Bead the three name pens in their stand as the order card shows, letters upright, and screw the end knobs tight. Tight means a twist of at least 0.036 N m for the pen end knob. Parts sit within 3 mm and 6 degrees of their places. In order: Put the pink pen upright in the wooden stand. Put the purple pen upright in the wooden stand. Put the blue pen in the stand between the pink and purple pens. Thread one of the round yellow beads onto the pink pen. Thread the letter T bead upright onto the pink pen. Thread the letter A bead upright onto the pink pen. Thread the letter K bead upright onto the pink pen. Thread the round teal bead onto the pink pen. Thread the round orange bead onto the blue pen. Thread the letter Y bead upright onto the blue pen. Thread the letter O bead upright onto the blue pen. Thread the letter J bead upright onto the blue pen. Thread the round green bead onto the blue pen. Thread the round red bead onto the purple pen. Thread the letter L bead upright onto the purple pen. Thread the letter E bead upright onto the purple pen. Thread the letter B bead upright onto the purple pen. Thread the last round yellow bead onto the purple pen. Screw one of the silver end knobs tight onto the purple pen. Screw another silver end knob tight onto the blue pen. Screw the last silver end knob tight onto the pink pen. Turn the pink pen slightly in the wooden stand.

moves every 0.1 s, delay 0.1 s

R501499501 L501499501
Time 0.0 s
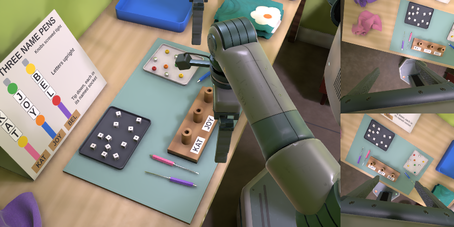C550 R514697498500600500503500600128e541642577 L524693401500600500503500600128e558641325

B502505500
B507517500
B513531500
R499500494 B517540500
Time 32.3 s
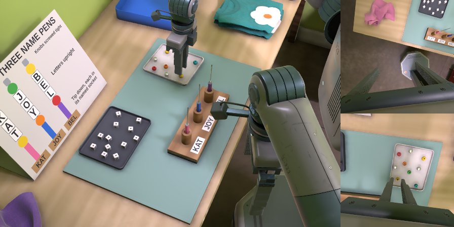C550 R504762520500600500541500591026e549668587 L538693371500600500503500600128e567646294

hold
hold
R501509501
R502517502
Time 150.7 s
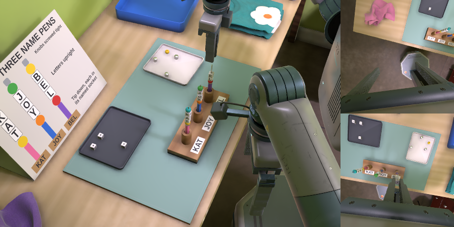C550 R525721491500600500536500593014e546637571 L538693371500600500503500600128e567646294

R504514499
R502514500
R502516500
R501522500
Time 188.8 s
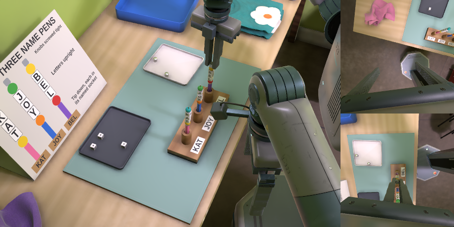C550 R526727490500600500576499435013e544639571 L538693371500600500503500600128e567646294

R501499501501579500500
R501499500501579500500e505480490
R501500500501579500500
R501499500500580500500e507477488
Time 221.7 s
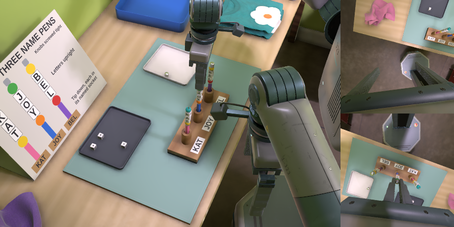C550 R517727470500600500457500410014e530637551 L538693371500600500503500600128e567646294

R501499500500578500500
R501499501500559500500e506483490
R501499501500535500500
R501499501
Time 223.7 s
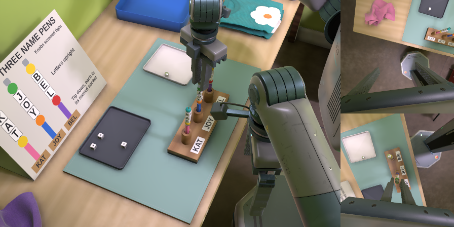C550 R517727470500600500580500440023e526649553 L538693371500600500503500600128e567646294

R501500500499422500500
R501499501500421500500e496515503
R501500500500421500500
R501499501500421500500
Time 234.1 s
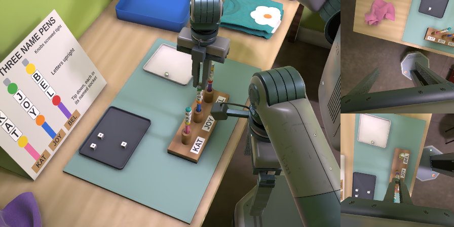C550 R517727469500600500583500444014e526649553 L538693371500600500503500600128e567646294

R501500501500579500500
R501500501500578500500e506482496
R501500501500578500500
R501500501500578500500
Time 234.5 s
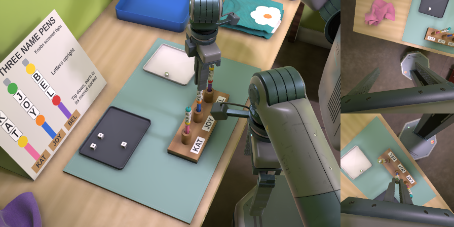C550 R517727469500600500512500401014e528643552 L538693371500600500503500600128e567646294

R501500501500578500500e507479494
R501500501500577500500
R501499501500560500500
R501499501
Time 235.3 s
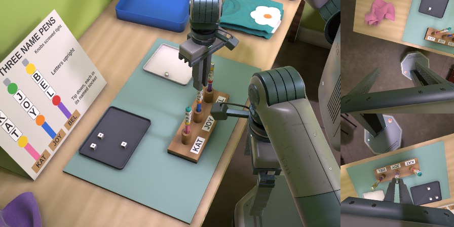C550 R517727470500600500426500433013e531636550 L538693371500600500503500600128e567646294

hold
hold
R501499501500500500490
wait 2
R501499501500502501500
R501499501500510501500
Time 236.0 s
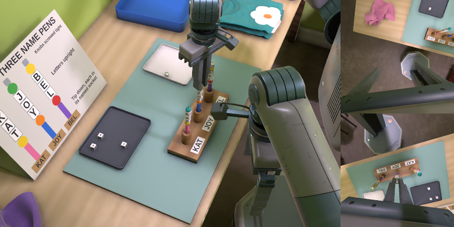C550 R517727470500600500426500433013e531636550 L538693371500600500503500600128e567646294

R501499501500519500500
R501499500500527500500
R501499500500529500500
R501499501500522500500
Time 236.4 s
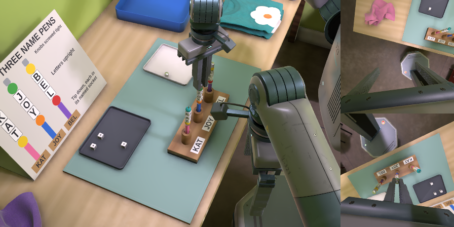C550 R517727470500600500412500452013e531634549 L538693371500600500503500600128e567646294

R501499501500513500500
hold
hold
hold
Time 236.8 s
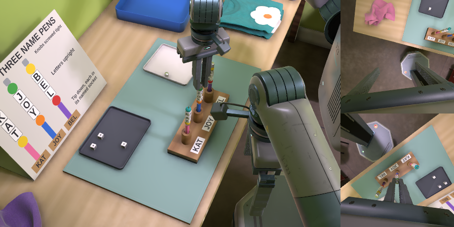C550 R517727470500600500407500463013e532633549 L538693371500600500503500600128e567646294

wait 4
R501499501500508500500
R501499501500514500500
R501499501500514500500
hold
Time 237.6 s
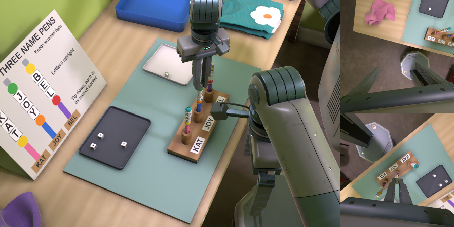C550 R517727470500600500405500470013e532632549 L538693371500600500503500600128e567646294

hold
R501499501500502500500
hold
hold
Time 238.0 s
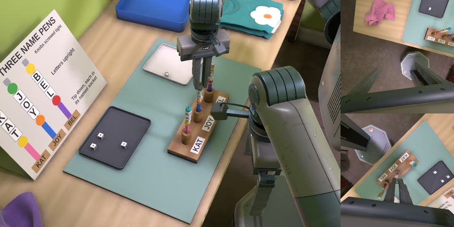C550 R517727470500600500403500475013e532632549 L538693371500600500503500600128e567646294

hold
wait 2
R501499500500483500500
R501499500500468500500e496508503
R501499501500468500500
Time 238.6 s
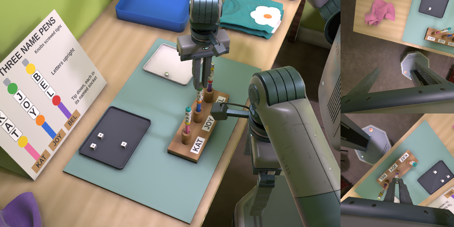C550 R517727470500600500405500469013e532633549 L538693371500600500503500600128e567646294

hold
hold
R501500501500497501500
hold
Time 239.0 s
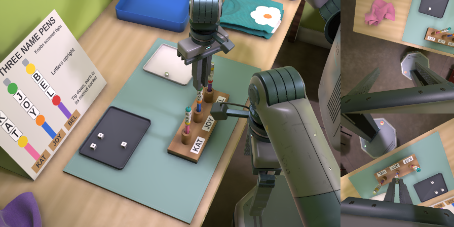C550 R517727470500600500415500448013e531634549 L538693371500600500503500600128e567646294

hold
hold
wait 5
R505488510500494500512
R510477522500488500500
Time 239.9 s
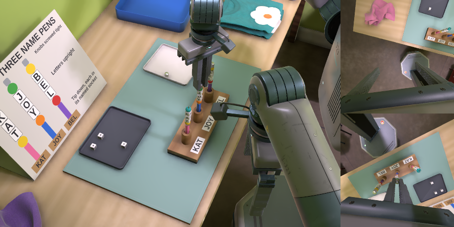C550 R517727470500600500415500447013e531634550 L538693371500600500503500600128e567646294

R519470541499481500500
R526473555499478500500
R526487554500478500500
R521501542500480500500
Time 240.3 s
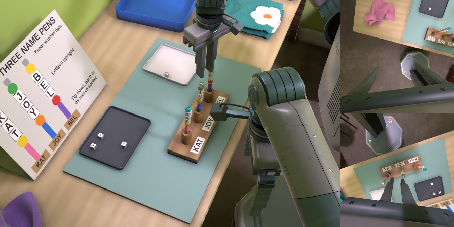C550 R522719482499600499427499432025e542635566 L538693371500600500503500600128e567646294

R513508525501486500500
hold
hold
hold
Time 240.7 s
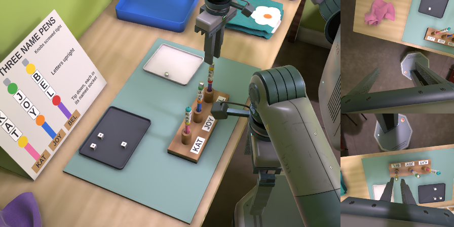C550 R526721490499600500438499421025e545638572 L538693371500600500503500600128e567646294

R502500501
R501500501
hold
hold
R502507501e498502499
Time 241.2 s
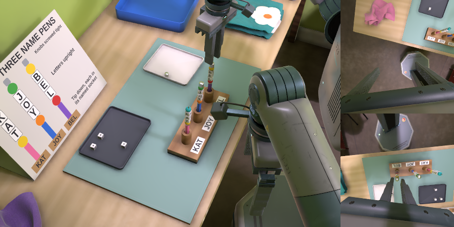C550 R526721490499600500438500421025e545638572 L538693371500600500503500600128e567646294

R502513501e496505499
R502517501e495507499
R501515501
R501510501
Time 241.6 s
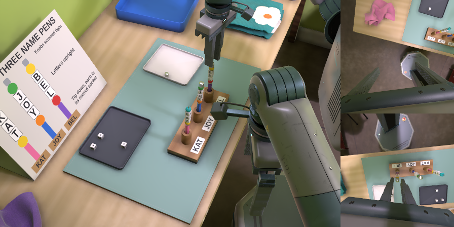C550 R526725491500600500438500421025e544639571 L538693371500600500503500600128e567646294

R501505501
hold
hold
hold
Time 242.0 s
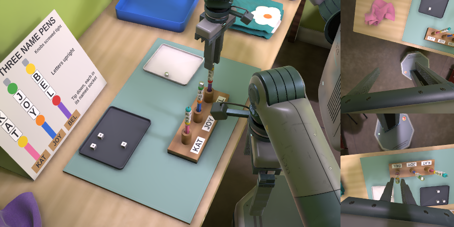C550 R526727491499600500438500421025e544640572 L538693371500600500503500600128e567646294

R501500500500500499486
hold
hold
hold
R501499500500497500500
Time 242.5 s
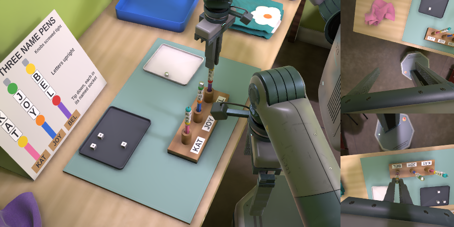C550 R526727491500600500438500421013e544640571 L538693371500600500503500600128e567646294

R501499500500493500500
R501499500500491500500
hold
R501499500500496501500
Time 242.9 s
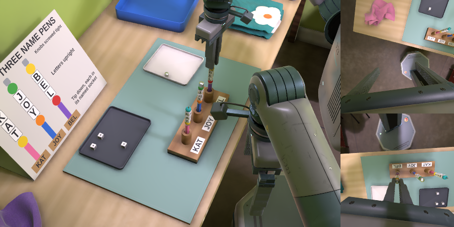C550 R526727490501600500444500417013e543641571 L538693371500600500503500600128e567646294

hold
hold
hold
hold
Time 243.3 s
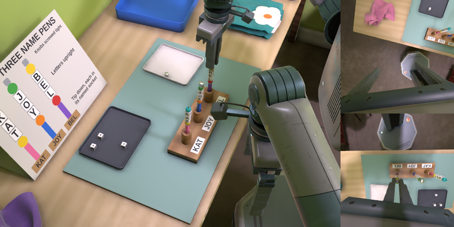C550 R526727490500600500445500416013e543641571 L538693371500600500503500600128e567646294

hold
R501500501500500500511
hold
hold
hold
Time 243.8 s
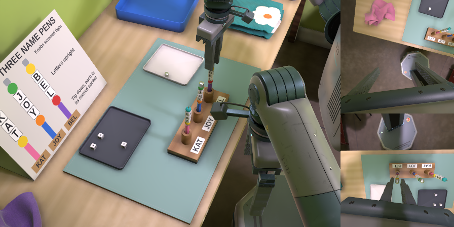C550 R526727490500600500445500416024e543641571 L538693371500600500503500600128e567646294

R499495502499493500500
R496486504499480500500
R489486512500464500500e503517513
R478496523500450500500e499545522
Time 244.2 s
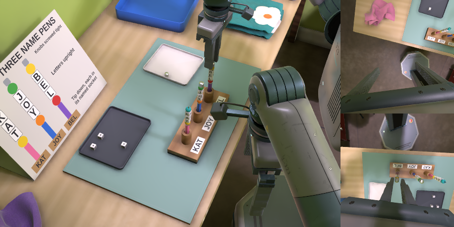C550 R525724491500600500460500408024e544642573 L538693371500600500503500600128e567646294

R468511533500442500500e497569528
R460529542500441500500
R456542547500442500500
R455553548500444501500
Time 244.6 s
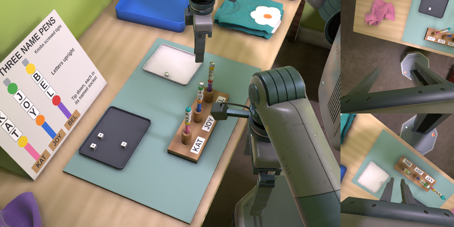C550 R513731502501600499521499402024e544662582 L538693371500600500503500600128e567646294

R456559547500445501500
R457563544500444501500e507539512
R460564541501444502500e504533507
R468557533501453502500
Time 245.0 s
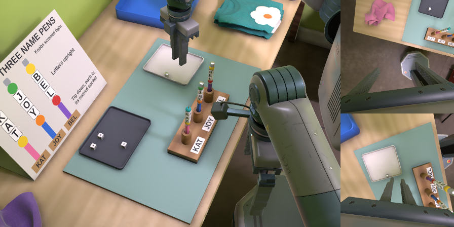C550 R499750516501600499573499432024e547675586 L538693371500600500503500600128e567646294

R478546524500466502500
R488529513500480501500
R495515506
hold
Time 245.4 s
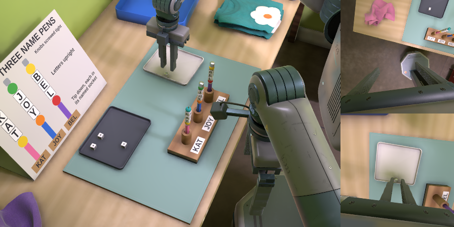C550 R494762522501600499590499457024e547681587 L538693371500600500503500600128e567646294

hold
R500500500
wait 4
R501498499
hold
hold
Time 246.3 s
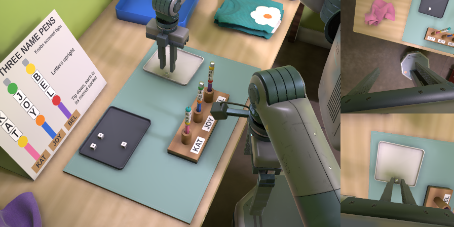C550 R493762522500600500591500458024e547681587 L538693371500600500503500600128e567646294

R500508499500500500495
R499516499
R499521499
R500518499
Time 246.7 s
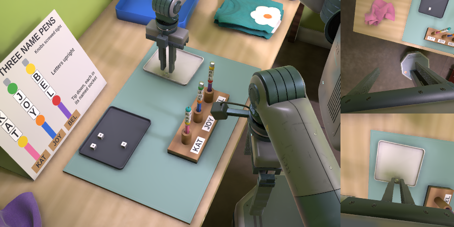C550 R493765522500600500591499458019e546683586 L538693371500600500503500600128e567646294

R500511500500500501500
hold
R501501500
hold
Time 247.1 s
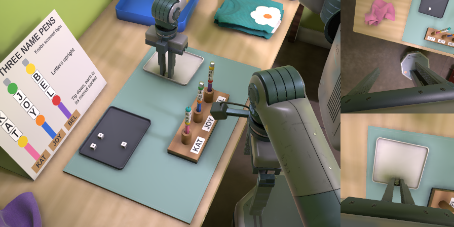C550 R493769522500600500591500458019e546684586 L538693371500600500503500600128e567646294

hold
R501499500500500500491
hold
hold
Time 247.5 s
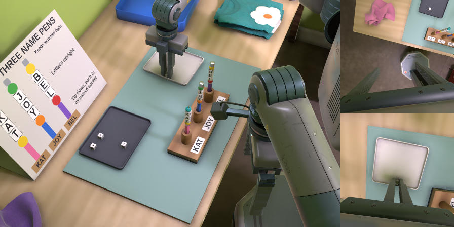C550 R493769522500600500591500458014e546684586 L538693371500600500503500600128e567646294

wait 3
R501485497500499500500
R502470492500494500500
R504458483500475500500e493479494
R506454473500453500500e487477488
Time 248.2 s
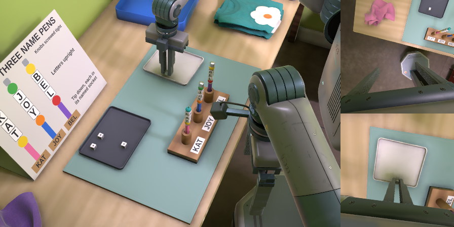C550 R493762520500600500593500464014e546681586 L538693371500600500503500600128e567646294

R508454463500436500500e482476483
R509455455500428500500e477478477
R510455448500425500500e472477470
R511456443501424500500
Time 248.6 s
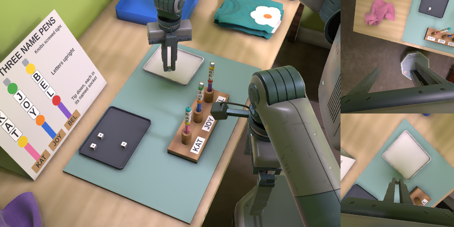C550 R495748507500600500594500535014e540674580 L538693371500600500503500600128e567646294

R512457438500423500500
R513459435500423500500
R514461432500423499500e465480450
R514463431500424500500e466480446
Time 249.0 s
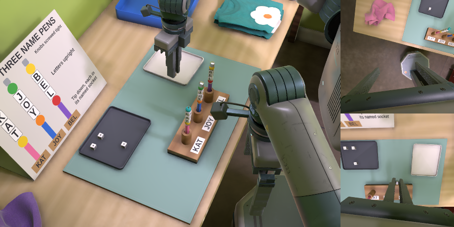C550 R499735487500600500536500593014e529667567 L538693371500600500503500600128e567646294

R513465432500424500500e468482444
R514469434500424500500e470487442
R513472436500423500500e473491444
R512477439500427500500e476494445
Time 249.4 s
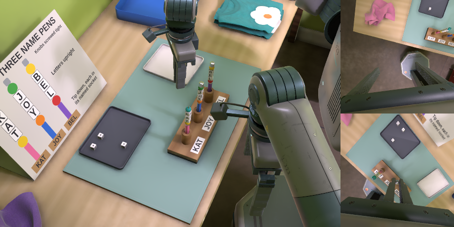C550 R503725466500600500455499589014e520662549 L538693371500600500503500600128e567646294

R512483443499446500500
R510489450500468500500
R508494465
hold
